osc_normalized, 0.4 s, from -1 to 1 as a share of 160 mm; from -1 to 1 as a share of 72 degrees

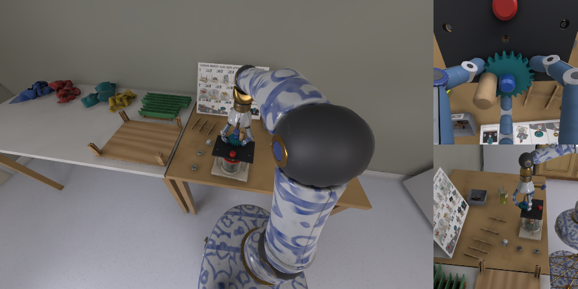R 435 122 165, -5 2 -100, 62 78 -2, 63, tips 0 -38 146, 37 21 146, -32 20 146. Base. Camera 16 160 625, 63 7 -77, 11 -99 0

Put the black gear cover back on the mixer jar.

[-0.001, 0.001, -0.110, 0.000, -0.001, -0.007, 0.33, 0.000, 0.000, 0.000, 0.000, 0.000, 0.000, 0.000, 0.000, 0.000, 0.000, 0.000, 0.000]
